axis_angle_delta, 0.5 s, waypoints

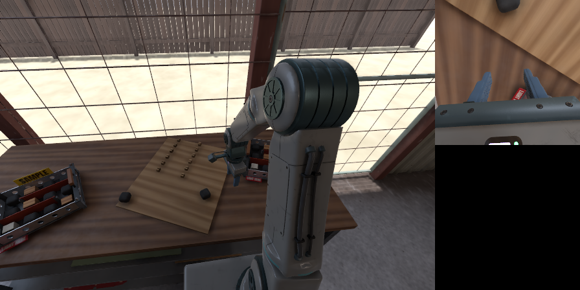R 451 15 960, 1 0 -100, 98 21 0, 54. Base. Camera 6 139 1565, 73 -10 -68, -13 -99 0

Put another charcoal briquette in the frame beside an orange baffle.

position: -1.5 12.0 -2.0; rotation: 0.02 0.04 1.00 10.7
base: 0.0 0.0 0.0
